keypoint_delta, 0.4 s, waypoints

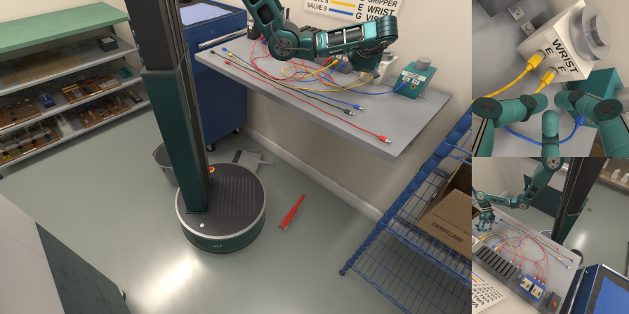R 484 423 836, 63 65 44, 76 -38 -52, 10, tips 0 -12 149, 12 7 152, -12 7 150. Base. Camera 1391, -2 72 69, 100 3 0

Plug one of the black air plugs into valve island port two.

R446498502533503445523498420t500496503i503502500m498501502 B500500500
